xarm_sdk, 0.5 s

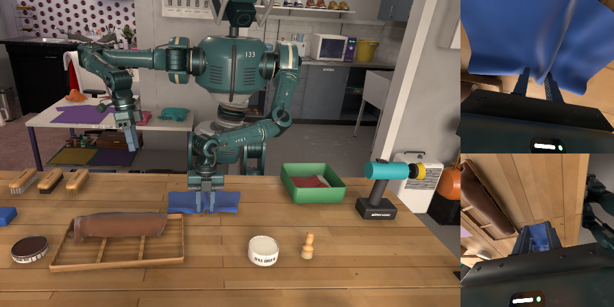R 406 -322 172, 17 18 -97, -99 0 -17, 30. L 512 -83 15, 9 1 -100, -10 99 0, 30. Base. Camera 1352 -60 604, -90 5 -43, 3 100 6
right.set_servo_cartesian([406.0, -321.8, 172.1, -170.0, 10.1, -88.4])
right.set_gripper_position(234)
left.set_servo_cartesian([511.6, -82.5, 14.8, -179.9, 5.1, -174.2])
left.set_gripper_position(234)
base.move(0.0, 0.0, 0.0)

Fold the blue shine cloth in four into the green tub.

right.set_servo_cartesian([406.5, -321.8, 172.1, -170.0, 10.1, -88.4])
left.set_servo_cartesian([511.5, -81.7, 11.7, -180.1, 4.8, -173.8])
left.set_gripper_position(83)
base.move(0.0, -0.2, 0.0)
